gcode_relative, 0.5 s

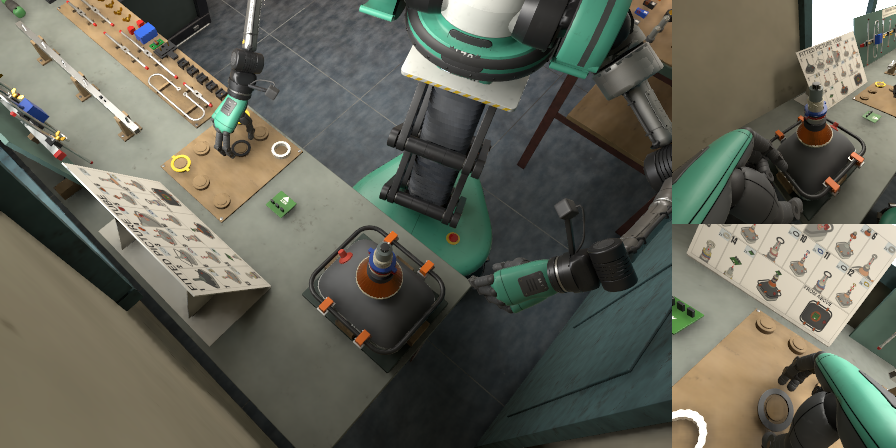R 323 -474 27, 4 12 -99, 95 -30 0, 58, tips 15 10 124, 24 83 125, 6 84 125, -10 40 66, -22 39 59. L 512 197 265, -30 -37 -88, -78 62 1, 21, tips 15 -21 125, 15 -72 125, 6 -43 74, -10 -40 66, -21 -39 60. Base. Camera 932 95 1152, -40 -19 -90, -42 91 0

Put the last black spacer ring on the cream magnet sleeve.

T1 G91 G1 X0.4 Y-0.4 Z-6.6 A-0.3 B-0.3 C0.0 S57.8
